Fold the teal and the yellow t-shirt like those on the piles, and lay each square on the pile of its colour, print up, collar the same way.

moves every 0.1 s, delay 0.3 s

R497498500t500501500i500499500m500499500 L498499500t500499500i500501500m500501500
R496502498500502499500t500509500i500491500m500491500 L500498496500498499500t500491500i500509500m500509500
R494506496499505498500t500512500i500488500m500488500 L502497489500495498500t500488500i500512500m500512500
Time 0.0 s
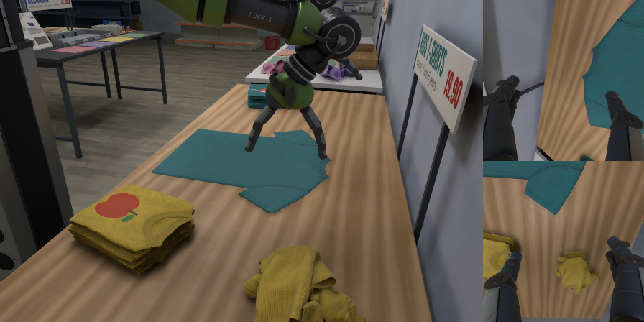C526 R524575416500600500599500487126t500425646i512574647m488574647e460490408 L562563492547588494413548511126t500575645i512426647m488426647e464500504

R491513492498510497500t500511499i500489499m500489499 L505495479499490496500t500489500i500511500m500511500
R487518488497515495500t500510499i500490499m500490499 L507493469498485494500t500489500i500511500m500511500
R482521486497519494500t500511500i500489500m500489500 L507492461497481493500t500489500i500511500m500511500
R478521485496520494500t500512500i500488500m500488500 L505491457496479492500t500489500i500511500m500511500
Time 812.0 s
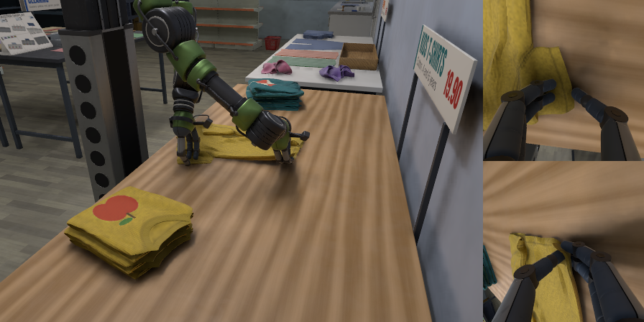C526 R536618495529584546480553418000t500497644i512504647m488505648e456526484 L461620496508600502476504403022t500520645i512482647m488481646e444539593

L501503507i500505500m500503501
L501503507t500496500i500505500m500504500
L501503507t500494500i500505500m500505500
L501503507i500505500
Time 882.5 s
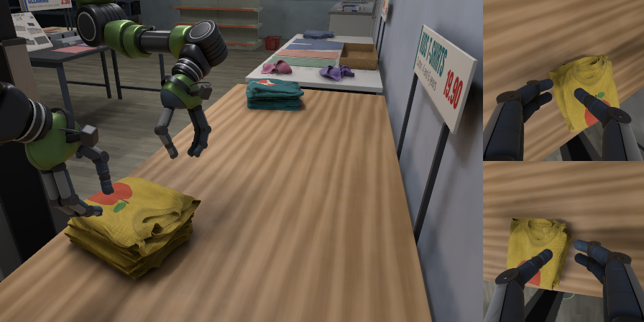C526 R444577372534593514478522405033t500475645i512524646m488524646e353524400 L472578419504593464427478436032t500525645i512476646m488475646e410525496

R496495502499500499500t500491500i500509500m500509500 L498495505499500499500t500509500i500491500m500492500
R493491502498500498500t500483500i500517500m500517500 L496490508499500498500t500517500i500483500m500483500
R489484503497500497500t500476500i500524500m500524500 L495484514499500496500t500524500i500476500m500476500
R485479504497500497500t500474500i500527500m500527500 L493479518499500495500t500526500i500473500m500474500
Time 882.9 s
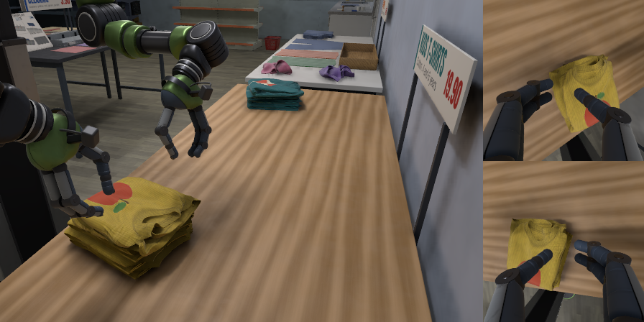C526 R444577372534593514478522405036t500473645i512526646m488526647e352525400 L472578419504593464426478436036t500527646i512475647m488474647e410525497

R483476505497500497500t500473500i500526500m500527500 L493476521498500495500t500527500i500473500m500473500
R481476505497499497500t500477501i500525500m500525500 L492476522498501495500t500523500i500477500m500477500
R480477505496499496500t500486500i500517499m500517499 L491477523498501495500t500514500i500485500m500485500
R480478505496499496500t500491499 L491478523499501495500t500509499i500490499m500490499
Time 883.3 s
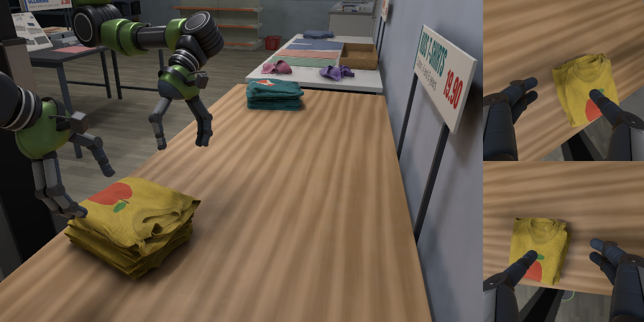C526 R440572373537592511479520404098t500442646i512557647m488557647e348525404 L470572424508592463426481436097t500558646i512444647m488444647e404526500

R479479505496499496500 L491479524499501496500
R479479505497499497500 L491479525499501496500
R478480505497499497500i500501500m500501500 L490480526499501495500t500501500
R477481506497498497500 L490481527499502495500
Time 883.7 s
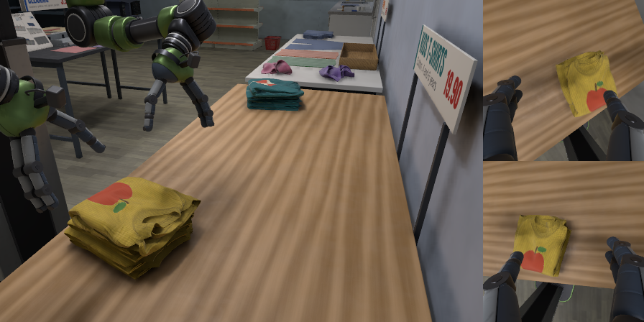C526 R434564374541591507481516403126t500426646i512573646m488573647e342526408 L468564431513591461424484437126t500574645i512427647m488427647e398526504

R476481506496498497500 L490481527499502495500
R476482506496498497500 L489482527499502495500
R475483505496498497500 L488483527499502495500
R476485505496498497500 L489485527500502495500
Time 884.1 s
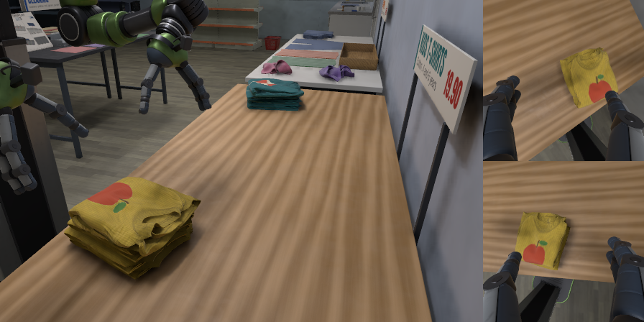C526 R427558376544590505483513402126t500425645i512574646m488574646e336526413 L465558440517590459422487439126t500575645i512426647m488426646e391526507

R478488505497498498500 L490488524500502497500
R483490504497498499500 L492490519500502497500
R490494503
hold
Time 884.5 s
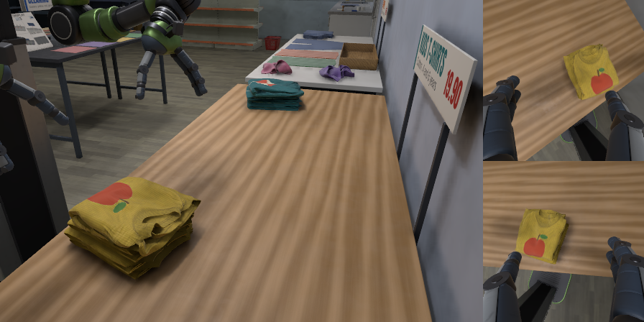C526 R419553377547588501485509402126t500425645i512574646m488574646e331526418 L461553448521588458420491441126t500575645i512426647m488426646e385526509

L499499502
hold
hold
hold
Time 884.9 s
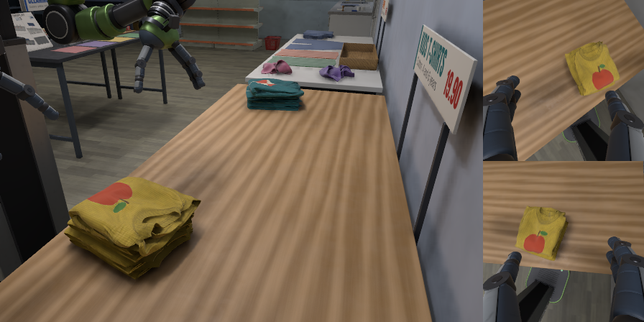C526 R417551378547588501487508401126t500425645i512574646m488574646e330526420 L460551451522588458419492442126t500575645i512426647m488426646e383525509

hold
hold
hold
hold
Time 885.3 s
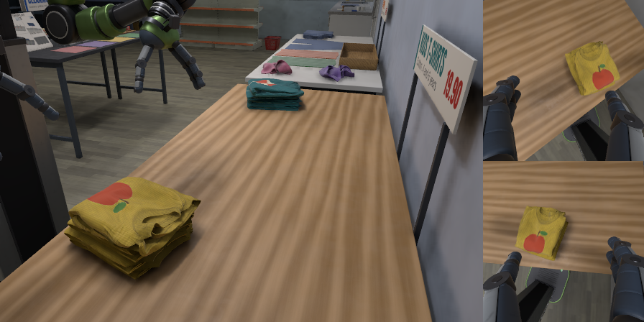C526 R417551378547588501487508401126t500425645i512574646m488574646e330526420 L460551451522588458419492442126t500575645i512426647m488426646e383525509

hold
hold
hold
hold
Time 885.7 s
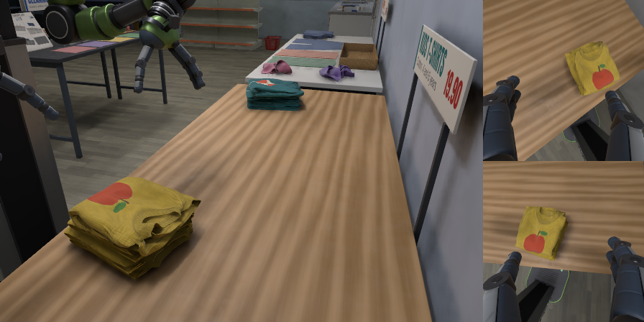C526 R417551378547588501487508401126t500425645i512574646m488574646e330526420 L460551451522588458419492442126t500575645i512426647m488426646e383525509

done
